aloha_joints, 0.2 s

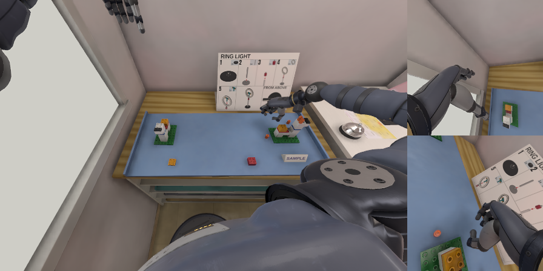R joints 51 96 -74 94 119 -36 -43, 433 -531 927, 0 0 -100, 91 40 0, 15, tips 17 25 107, 18 68 108, 7 43 74, -10 40 66, -21 39 59. L joints 115 -7 -76 41 67 -96 54, 649 -45 1311, 0 0 -100, -98 -18 0, 96, tips 15 12 123, 21 -106 124, 4 -106 125, -13 -107 122, -28 -104 102. Torso joints 726. Head -24 53. Camera 118 -30 1428, 55 -24 -80, -40 -92 0
[2.015, -0.130, -1.328, 0.708, 1.167, -1.670, 0.950, 1.00, 0.015, 0.012, 0.123, 0.021, -0.106, 0.124, 0.004, -0.106, 0.125, -0.013, -0.107, 0.122, -0.028, -0.104, 0.102, 0.887, 1.684, -1.284, 1.642, 2.081, -0.635, -0.757, 0.16, 0.017, 0.025, 0.107, 0.018, 0.068, 0.108, 0.007, 0.043, 0.074, -0.010, 0.040, 0.066, -0.021, 0.039, 0.059, 0.726, -0.411, 0.928]

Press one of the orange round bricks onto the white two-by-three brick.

[2.015, -0.132, -1.328, 0.705, 1.167, -1.670, 0.948, 1.00, 0.015, 0.012, 0.123, 0.021, -0.106, 0.124, 0.004, -0.106, 0.125, -0.013, -0.107, 0.122, -0.028, -0.104, 0.102, 0.908, 1.657, -1.329, 1.416, 2.332, -0.784, -1.144, 0.16, 0.017, 0.025, 0.107, 0.018, 0.068, 0.108, 0.006, 0.043, 0.074, -0.010, 0.040, 0.066, -0.021, 0.039, 0.059, 0.725, -0.411, 0.928]
